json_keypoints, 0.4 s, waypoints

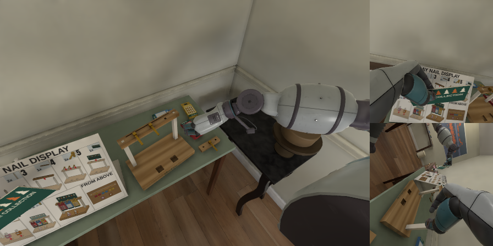R 522 -217 977, 59 26 -76, -21 96 17, 9, tips 22 37 153, 24 79 155, 9 54 92. L 405 393 1060, 23 -70 -68, -95 -31 1, 0, tips 22 -50 153, 25 -68 154, 9 -56 79. Base. Camera 139 -29 1511, 60 -25 -76, -38 -92 0
{"right": {"points": [450.8, -248.3, 1068.3, 524.7, -230.8, 974.2, 518.5, -202.8, 979.0], "thumb": [21.8, 37.1, 153.5], "index": [23.7, 78.8, 154.7], "middle": [8.8, 54.2, 92.4]}, "left": {"points": [378.2, 477.2, 1141.1, 395.8, 390.1, 1059.8, 414.8, 396.4, 1059.7], "thumb": [22.3, -50.0, 152.7], "index": [24.7, -68.1, 154.0], "middle": [8.7, -56.3, 78.5]}, "base": [0.0, 0.0, 0.000]}

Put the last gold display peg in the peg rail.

{"right": {"points": [432.2, -356.4, 956.6, 509.3, -348.9, 863.9, 505.1, -320.5, 867.1], "thumb": [21.6, 37.2, 153.5], "index": [23.7, 78.7, 154.7], "middle": [8.0, 54.0, 92.4]}, "left": {"points": [378.7, 476.9, 1141.0, 396.1, 389.9, 1059.7, 415.1, 396.2, 1059.5], "thumb": [24.3, -59.4, 149.6], "index": [26.2, -58.6, 150.4], "middle": [8.6, -55.8, 78.9]}, "base": [-0.1, 0.0, 0.000]}
